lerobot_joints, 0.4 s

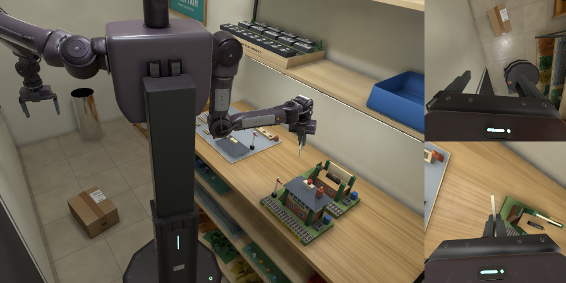R joints 2 -3 100 106 -27 -89 -31, 47 -627 165, -1 -24 -97, -66 -72 19, 4. L joints -48 121 12 95 -48 17 119, 436 461 242, 0 0 -100, 0 -100 0, 110. Torso joints 929. Base. Camera -838 134 941, 76 -28 -59, -31 -95 5
{"right_j1.pos": 1.9, "right_j2.pos": -2.8, "right_j3.pos": 100.2, "right_j4.pos": 105.8, "right_j5.pos": -27.4, "right_j6.pos": -88.8, "right_j7.pos": -31.3, "right_grip.pos": 4, "left_j1.pos": -48.5, "left_j2.pos": 121.1, "left_j3.pos": 12.4, "left_j4.pos": 95.3, "left_j5.pos": -48.2, "left_j6.pos": 16.6, "left_j7.pos": 118.5, "left_grip.pos": 100, "t1.pos": 929.2, "forward.pos": 0.0, "left.pos": 0.0, "turn_left.pos": 0.0}

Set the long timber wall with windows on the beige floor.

{"right_j1.pos": 1.2, "right_j2.pos": 5.6, "right_j3.pos": 113.1, "right_j4.pos": 98.6, "right_j5.pos": -37.9, "right_j6.pos": -91.7, "right_j7.pos": -50.9, "right_grip.pos": 0, "left_j1.pos": -48.5, "left_j2.pos": 121.1, "left_j3.pos": 12.4, "left_j4.pos": 95.3, "left_j5.pos": -48.2, "left_j6.pos": 16.6, "left_j7.pos": 118.5, "left_grip.pos": 100, "t1.pos": 929.2, "forward.pos": 0.0, "left.pos": 0.0, "turn_left.pos": 0.0}
